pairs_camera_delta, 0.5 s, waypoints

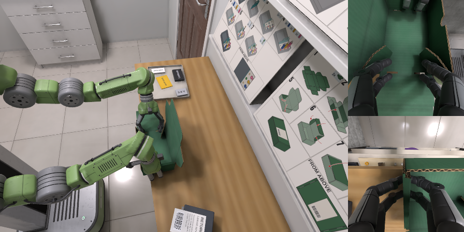R -76 230 863, 13 54 83, -24 -80 55, 3, tips 18 -10 143, 18 9 143, -18 9 143, -18 -10 143. L -109 66 978, 9 92 37, -97 16 -16, 64, tips 18 42 146, 18 -39 147, -18 -39 146, -18 40 147. Base. Camera 862, 4 -59 -81

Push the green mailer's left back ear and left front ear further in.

R: position x=+0 y=-2 z=+1 rotation rx=+0.0 ry=+0.0 rz=-0.2 grip=-3 thumb thumb_x=+0 thumb_y=+15 thumb_z=-8 index index_x=+0 index_y=-24 index_z=-14 middle middle_x=+0 middle_y=-23 middle_z=-13 ring ring_x=+0 ring_y=+34 ring_z=-25 | L: position x=+8 y=+15 z=-10 rotation rx=-0.1 ry=+0.1 rz=+0.0 grip=+11 thumb thumb_x=+0 thumb_y=+4 thumb_z=+0 index index_x=+0 index_y=-6 index_z=+0 middle middle_x=+0 middle_y=-5 middle_z=+0 ring ring_x=+0 ring_y=+5 ring_z=+0 | base forward=+0 left=+0 turn_left=+0.0
